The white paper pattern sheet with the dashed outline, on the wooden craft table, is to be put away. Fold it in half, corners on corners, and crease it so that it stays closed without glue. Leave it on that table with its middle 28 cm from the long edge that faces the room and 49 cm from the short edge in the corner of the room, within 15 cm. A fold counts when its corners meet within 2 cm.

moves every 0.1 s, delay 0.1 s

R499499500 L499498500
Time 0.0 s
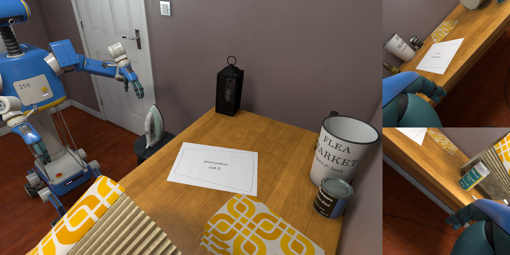C534 R350659439500600500574500433096t515488623i521606624m504606625e258647439 L426640538500600500425500567096t515512623i521394624m504394625e394644617

Lm500502500
Li498500500m500519499
Li496500500m500544485
Li495500500m501556462
Lm502542456
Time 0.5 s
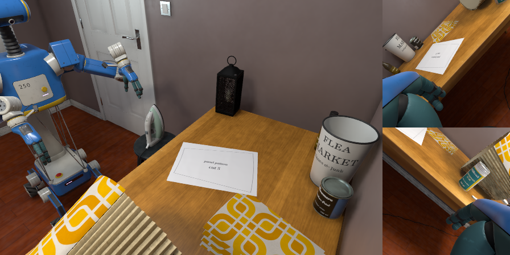C534 R350659439500600500574500433096t515488623i521606624m504606625e258647439 L426640538500600500425500567086t515512623i518395624m504426618e394644617

Li498500500m502519468
hold
Lm500502493
Lm500500495
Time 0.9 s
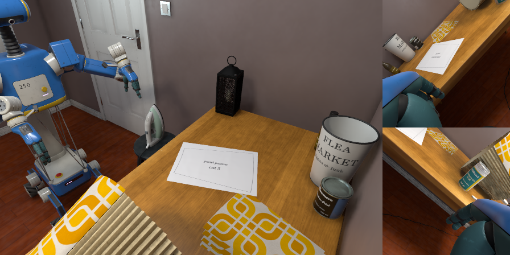C534 R350659439500600500574500433096t515488623i521606624m504606625e258647439 L426640538500600500425500567071t515512623i516395624m506456579e394644617

R499497500 L499497501
R499493500e500495500 L499493501e500495500
R499487500e500489500 L499487500e500489500
R499481501e500482500 L499481500e500482500
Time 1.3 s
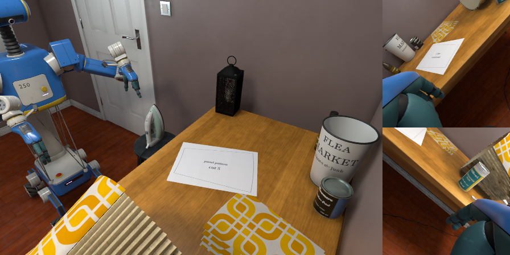C534 R350658439500600500574500433096t515488623i521606624m504606625e258647439 L427639538500600500426500567072t515512623i516395624m506456574e394643617

R498476501e501478500 L498476500e500478499
R499471501e501475500 L499471501e501475498
R499468500e502473499 L499468500e502472498
R499471500e502474499 L499471500e501474498
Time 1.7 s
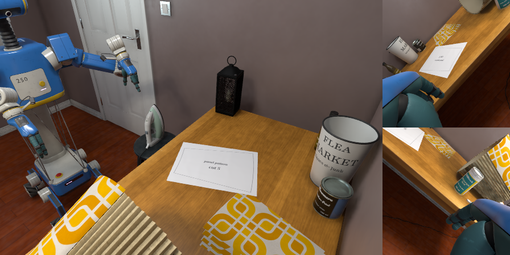C534 R350648439500600500575500433096t515488623i521606624m504606625e258639438 L427630538500600500425500567072t515512623i516395624m506456574e394635617

R499474500e500476500 L499474500e501475499
R499476500e500477500 L499476501e500477500
R499477500e500478500 L499476501e500478500
R499476500e500478500 L498476501e500478499
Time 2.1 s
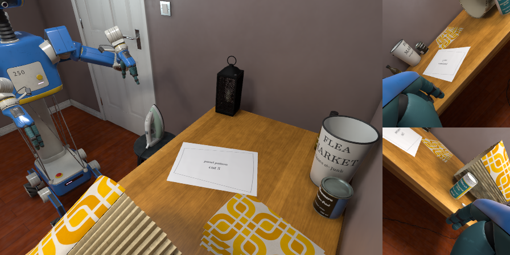C534 R350639439500600500575500433096t515488623i521606624m504606625e259629438 L427620538500600500426500567072t515512623i516395624m506456574e395625617

R499477501e500478500 L498476500e500478499
R499475501e501477500 L499475500e500477499
R498476500e500477500 L499476500e500477500
R499475500e500477500 L499475500e500477499
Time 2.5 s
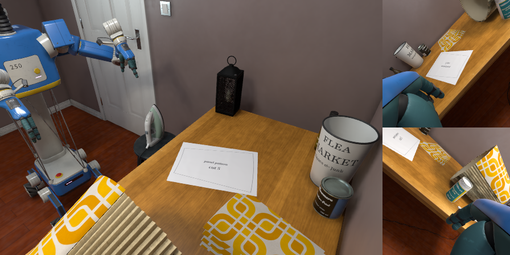C534 R350630439500600500574500433096t515488623i521606624m504606625e259620438 L426611538500600500426500567072t515512623i516395624m506456574e394617617

R499476500e500477500 L499475500e500477500
R499475500e501477500 L499475500e500477499
R499476500e500477500 L499476501e500477500
R499475501e500477500 L498476501e500477499
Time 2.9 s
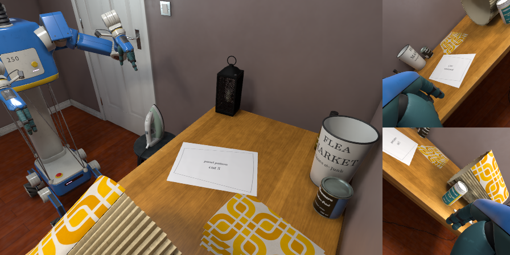C534 R350621439500600500574500433096t515488623i521606624m504606625e259611438 L427602538500600500426500567072t515512623i516395624m506456574e395608617

R499476501e500477500 L498475500e500477500
R498475500e500477500 L499475500e500477499
R498477500e500478500 L499476500e500477499
R499478500e500478501 L499478500e499478500
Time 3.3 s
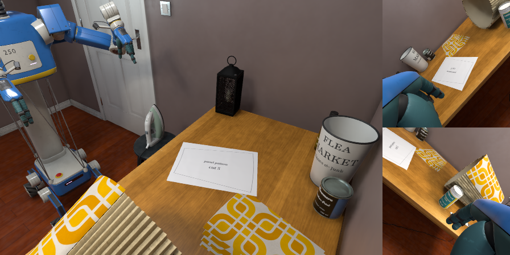C534 R350612439500600500574500433096t515488623i521606624m504606625e259603438 L427594538500600500426500567072t515512623i516395624m506456574e394599617

R499482501e498479501 L498481500e498480501
R499486500e499485501 L499487501e498486501
Re499493501 L499492501e499493500
R499497500
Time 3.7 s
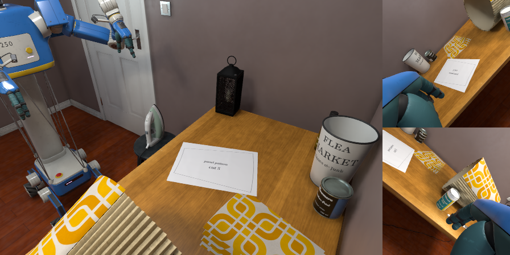C534 R350606439500600500574500433096t515488623i521606624m504606625e258595439 L427588538500600500425500567072t515512623i516395624m506456574e394591617

hold
hold
L498498500
hold
B502497502
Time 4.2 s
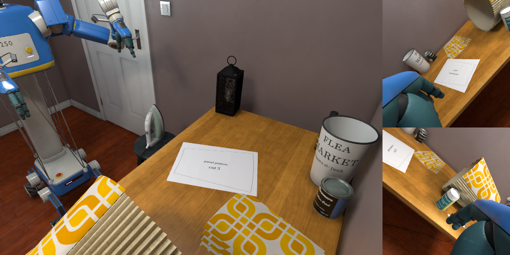C534 R350606439500600500574500433096t515488623i521606624m504606625e258595439 L427588538500600500425500567072t515512623i516395624m506456574e394591617

B508488507
B517475514
B525463520
B530455525
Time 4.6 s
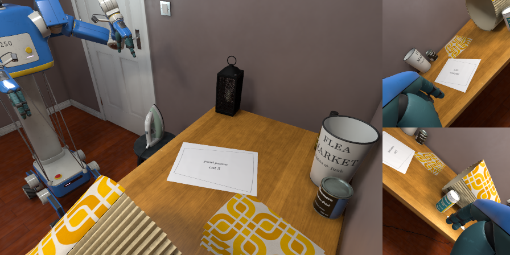C534 R352605437500600499576500435096t515488623i521606624m504606625e259595433 L427588538500600499424500565072t515512623i516395624m506456574e392591614

B532453526
B529458524
B523468518
B514481511
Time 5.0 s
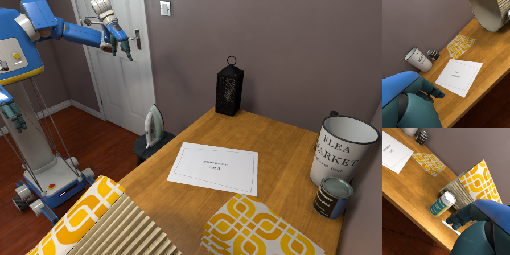C534 R357607417500600501580501440096t515488623i521606624m504606625e265595411 L425587523500600501420500560072t515512623i516395624m506456574e386591600

hold
hold
hold
hold
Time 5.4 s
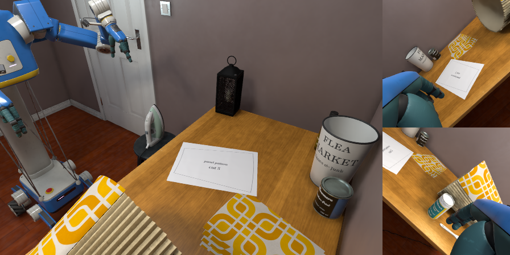C534 R360606414500600500581500442096t515488623i521606624m504606625e270594405 L425587521500600500419500558072t515512623i516395624m506456574e384591598

hold
hold
hold
hold
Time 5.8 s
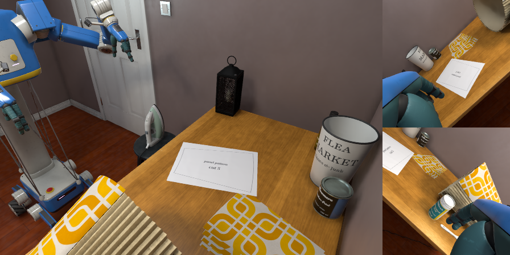C534 R360606415500600500581500442096t515488623i521606624m504606625e269594405 L426588522500600500419500558072t515512623i516395624m506456574e385591597

hold
hold
hold
R498506513500493500500t500510501i500490501m500489500 L497511501500501500500
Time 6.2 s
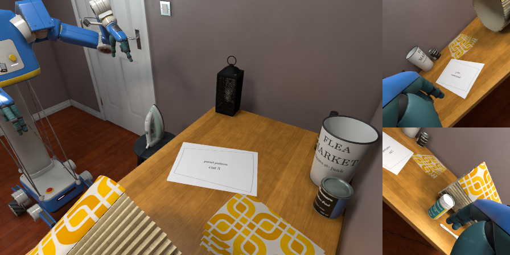C534 R360606415500600500581500442096t515488623i521606624m504606625e269594405 L425587522500600500419500558072t515512623i516395624m506456574e384591597

R497513526500486500500t500512501i500488501m500488500 L494523502
R496520540500478500500t500513501i500487501m500488500 L491536504500502500500
R495522546500475499500t500505500i500496500m500495500 L491541506500503500500
R495525552500472499500t500501500i500499500m500499500 L490548507500504500500
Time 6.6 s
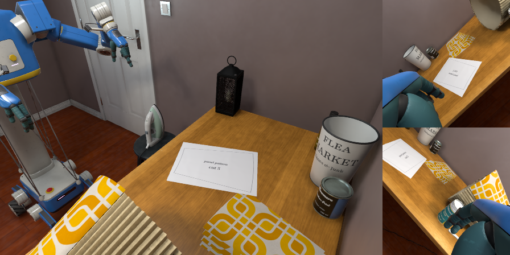C534 R360611423500600500589500455080t515499624i521594626m504595625e267597406 L424595522500600500420500559072t515512623i516395624m506456574e381595600

R495528556501470499500t500506500i500496500m500498500 L490552507500504500500
R495530559501467500500t500502500i500499500 L489555506500504500500
R495532561501466500500t500506500i500497500m500497500 L489556506500504500500
R495532563500465499500t500499500i500501500m500499500 L489558506500503500500
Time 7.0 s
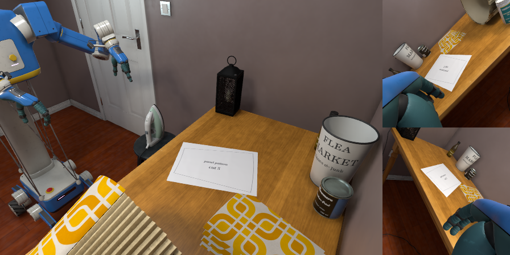C534 R358621444500600500600500492072t515504624i521590626m504592625e265604409 L421615525500600500423500564072t515512623i516395624m506456574e371605607

R495532563500466499500 L489558507500503499500
R495530560501467499500 L489556507500504499500
R495530558501468500500 L489554507500504500500
R495528555501470500500t500499500 L489551505500504500500
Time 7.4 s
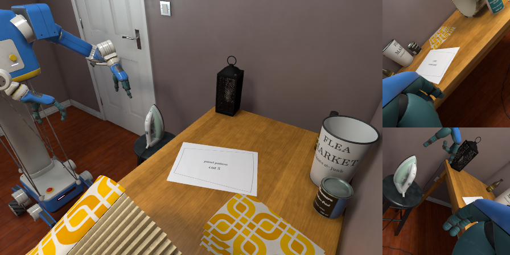C534 R357634467501600500593499536072t515504625i521591626m504591625e268609414 L417637527500600500426500567072t515512623i516395624m506456574e359613612

R496525550500473500500 L491546505500503500500
R496521542500476499500 L492539504
R496517535501480499500 L493533504500502500500
R497511522501488500500 L495520502
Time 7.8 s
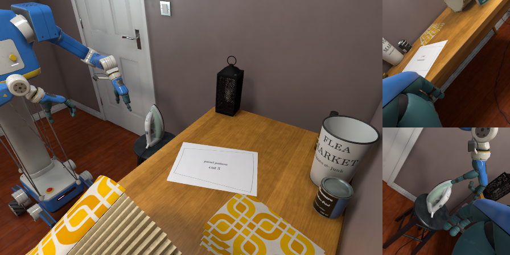C534 R356643485501600500576499565073t515503625i521591626m504591625e275613419 L414654529500600500429500570072t515512623i516395624m506456574e350617614

R498504509501495500500
R499499501
hold
hold
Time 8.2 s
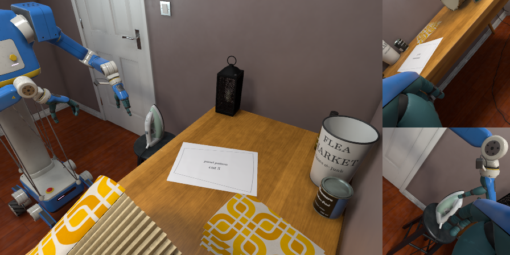C534 R356647493501600501566498576073t515503625i521591626m504591625e278614421 L413661530500600500430500571072t515512623i516395624m506456574e348619615

hold
L498498500
R498497499 L498497499
L498496499
hold
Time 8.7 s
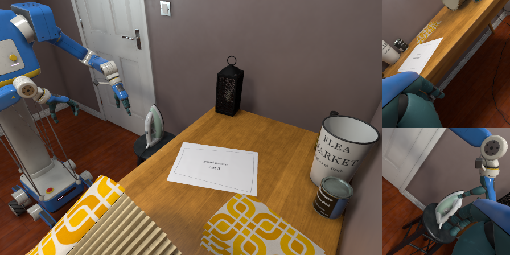C534 R355647492501600502566498575073t515503625i521591626m504591625e278614421 L413661530500600500430500571072t515512623i516395624m506456574e348619615

hold
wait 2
B503499500
L498499500 B509499500
B518499500
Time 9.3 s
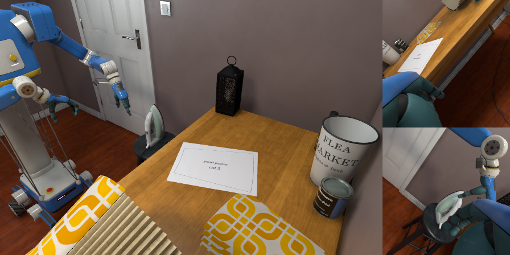C534 R355647492501600501566498575073t515503625i521591626m504591625e278613421 L413660530500600500430500571072t515512623i516395624m506456574e348618614

R500500498 B527499500
L502500498500500500500 B535498500
B542498501
B549497501
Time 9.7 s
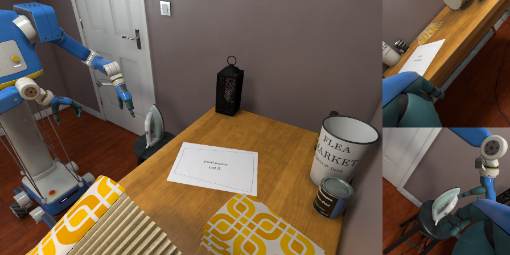C534 R363647486501600501566498575073t515503625i521591626m504591625e285613415 L420660524500600500430500571072t515512623i516395624m506456574e356619608

B556497500
B561497500
L499499499 B566497501
B569496501
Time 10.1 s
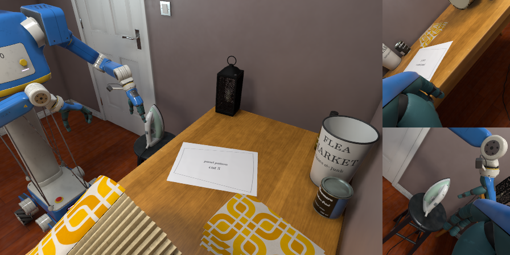C534 R380647472501600501566498575073t515503625i521591626m504591625e303613401 L438660510500600500429500571072t515512623i516395624m506456574e373619595

B572496500
B575496500
B576496501
B575496501
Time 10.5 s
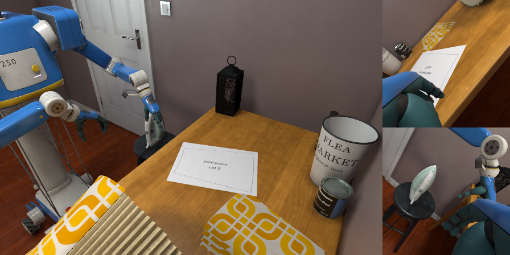C534 R403647454501600501566498576073t515503625i521591626m504591625e326613382 L461660492500600500429500571072t515512623i516395624m506456574e396619576

B574496501
B572496500
B569496500
B564497500
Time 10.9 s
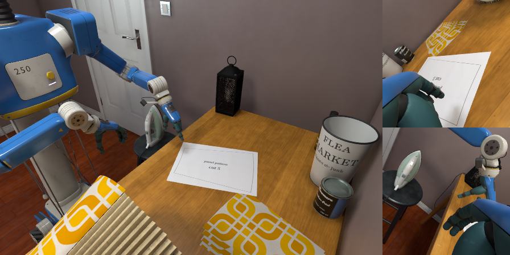C534 R428647435501600502565498576073t515503625i521591626m504591625e350613363 L485661473500600500429500571072t515512623i516395624m506456574e420618557

B560497501
B556497501
B549497501
B542498500
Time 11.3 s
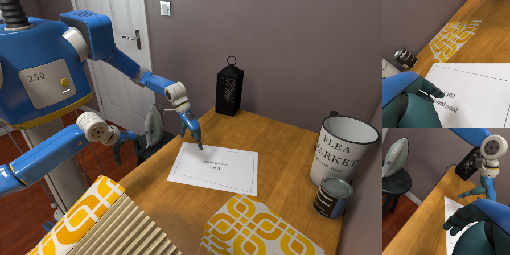C534 R447647419501600502565498576073t515503625i521591626m504591625e370613348 L504661457500600500429500571072t515512623i516395624m506456574e439618542

B535498500
B527499500
B518499500
B509500500
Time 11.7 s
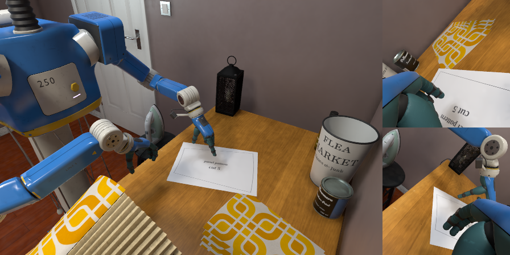C534 R459647410501600502565498576073t515503625i521591626m504591625e382613338 L516661448500600500429500570072t515512623i516395624m506456574e451618533

hold
hold
hold
hold
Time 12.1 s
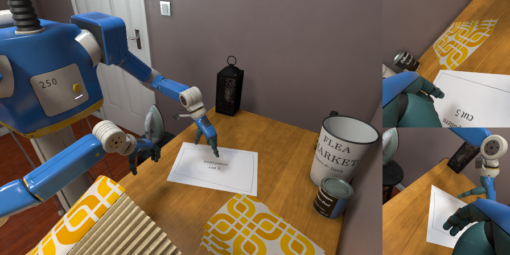C534 R461647409501600502565498576073t515503625i521591626m504591625e384613337 L518660447500600500429500570072t515512623i516395624m506456574e453618532

hold
L498514497
L495528497
L494535497
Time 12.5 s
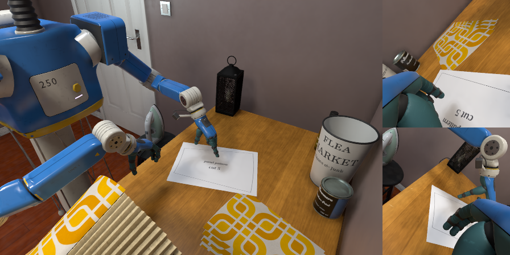C534 R461647409501600502565498576073t515503625i521591626m504591625e384613337 L518662447500600500429500571072t515512623i516394624m506456574e452619531

L495529497
L498522498
L498518499
L499512500
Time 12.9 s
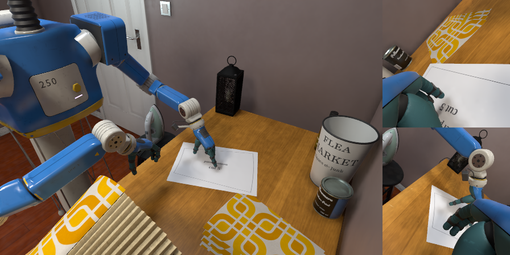C534 R461647409501600502565498576073t515503625i521591626m504591625e384613337 L516674446500600500429500571072t515512623i516395624m506456574e449623529

L499508500
L499504500
hold
hold
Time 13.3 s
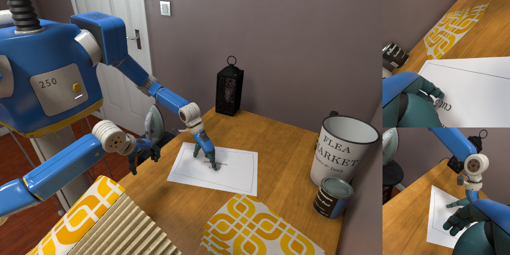C534 R461647409501600502565498576073t515503625i521591626m504591625e384613337 L517678446500600500429500570072t515512623i516395624m506456574e448624528

hold
L499500500
L499502500
hold
L499501500
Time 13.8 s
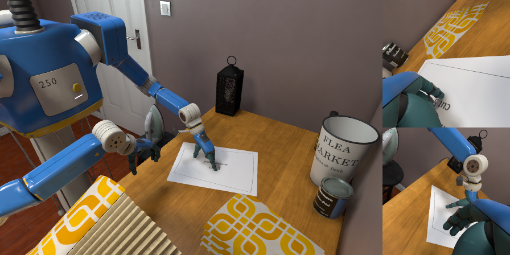C534 R461647409501600502565498576073t515503625i521591626m504591625e384613337 L517679446500600500429500570072t515513623i516395624m506456574e448624528

hold
hold
L489501504500503500500
L478500508500507500500
L467500513500510500500
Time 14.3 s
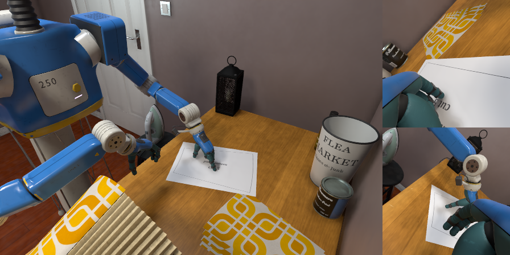C534 R461647409501600502565498576073t515503625i521591626m504591625e384613337 L515679446500600500431500572072t515512623i516394624m506456574e448624528

L461500516500512500500t501499500
L457501518500513500500
L454501519500514500500i499500500
L454500519500514500500t501500500
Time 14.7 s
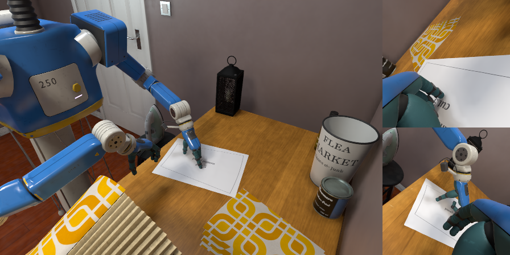C534 R461647409501600502565498576073t515503625i521591626m504591625e384613337 L501679452500600500443500582071t515512623i515394624m506456574e442618538

L456500518500514500500
L462500515500512500500
L468500512500510501500
L480500508t501500500i501501500
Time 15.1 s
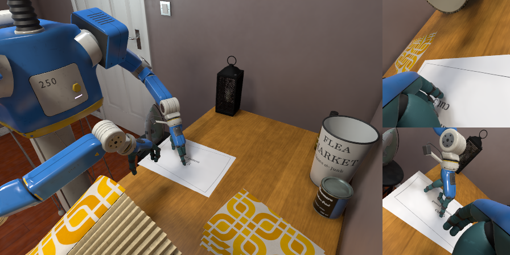C534 R461647409501600502565498576073t515503625i521591626m504591625e384613337 L486679458501600501457500590072t515512623i514394623m506456574e437609548

L490498504499503500500
L497485501
L497471502498499500500t500491502i500509502
L488464509489492499500t500486503i500514503m500500499e471480518
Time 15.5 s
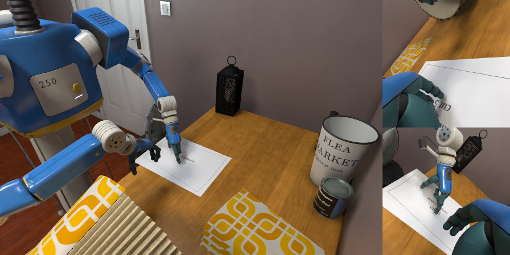C534 R461647409501600502565498576073t515503625i521591626m504591625e384613337 L483676460500600500460500592071t516512623i515395624m506456574e436605551

L475469519479485499500t500480503i500521503m500500497e441474524
L467477526472479498500t500490500i500506500m500501500e427466525
L466483528470478498500t500494499i500506499m500500501e443456522
L467490527469477498500t499496499i500506499
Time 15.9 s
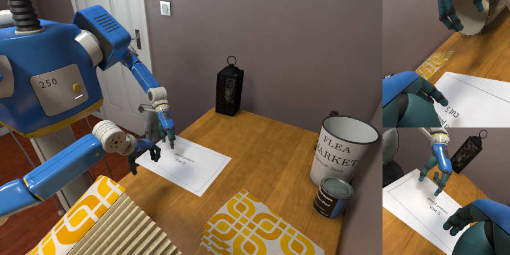C534 R461647409501600502565498576073t515503625i521591626m504591625e384614337 L474666466504596474444524579044t516494625i515412626m506457573e419596559

L469496528470478496500t499491499i500510499
L466504530474485490500t500490500i500512500
L462511531479494482500t500490500i500512500
L462517527482499477500t500491500i500505500
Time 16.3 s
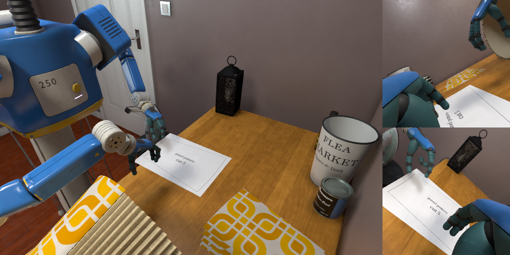C534 R461647409501600502565498576073t515503625i521591626m504591625e384614337 L465664474518582446431549552033t515487624i515421625m506456574e412580565

L466522522483501477500t500492500i500505500
L477525513486501481500t500496499i500507499m500500499
L487526506489501486500t500498500i500503500m500501500
L495528502492500489500t501492499i501507499m500500499
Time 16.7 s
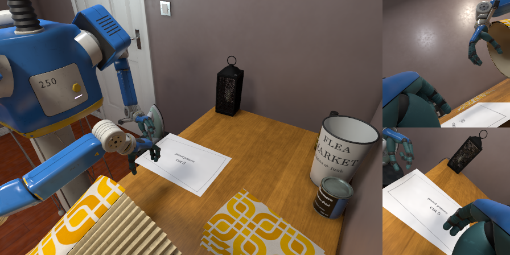C534 R461647409501600502565498576073t515503625i521591626m504591625e384614337 L453672482540558429450579537018t515477624i515431625m506456574e409590561

L497528501493500490500t502483496i502514496m500500497
L498520500495500493500t500501500i499498500m500500501
Lt499506501
Lm500500502
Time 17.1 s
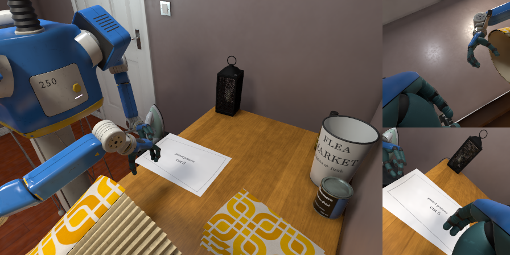C534 R461647409501600502565498576073t515503625i521591626m504591625e384614337 L453681483546546424460587529008t516470623i516437624m506457573e408605553

hold
hold
L506498494t500499500i500501500
L512498489501499500500t500497500i500503500
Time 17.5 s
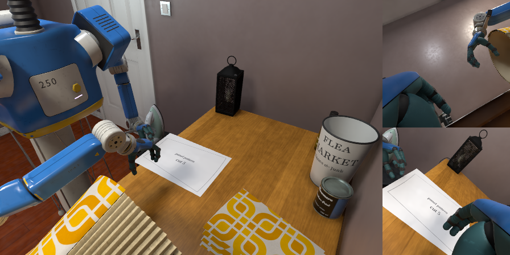C534 R461647409501600502565498576073t515503625i521591626m504591625e384614337 L453681483546547424460587529018t515476624i515431625m506457574e408606553

L518498485t500494499m500500499
L517497486500499500500t500495500i500503500m500499500
L512492489t500496500i500504500
L505488494500499500500t500497500m500500501
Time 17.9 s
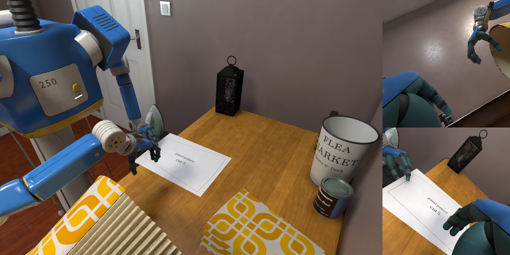C534 R461647409501600502565498576073t515503625i521591626m504591625e384614337 L459680477546547425459587529011t515471624i515433625m506456574e410607552

L501490498t500497500i500504500
L499494500t500497500i500504500
Lt500497500i500504500
Lt500496500i501504500
